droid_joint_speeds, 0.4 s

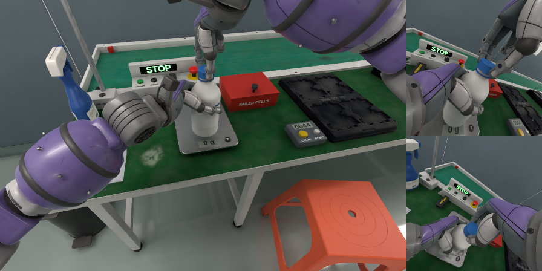R joints 121 37 -66 107 59 -97 62, 576 -108 224, 0 0 -100, 100 -1 0, 28, tips 15 25 124, 24 68 125, 6 68 125, -11 43 56. L joints 84 23 -58 106 27 -47 100, 577 -123 136, 8 -87 -48, -100 -8 -2, 50, tips 14 -14 124, 20 -76 125, 4 -81 125, -13 -84 121. Torso joints 297. Camera 198 -17 428, 67 -15 -73, -21 -98 0

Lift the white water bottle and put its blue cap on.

[0.57, -0.43, -0.78, -0.41, 0.28, -0.59, 1.75, 0.86, 0.003, -0.003, 0.003, 0.000, 0.000, 0.000, 0.000, 0.003, 0.000, 0.000, 0.000, 0.000, -0.19, -0.26, 0.01, 0.15, -0.89, -0.62, 0.58, 0.63, 0.000, 0.000, 0.000, 0.000, 0.000, 0.000, 0.000, 0.000, 0.000, 0.000, 0.000, 0.000, 0.003]
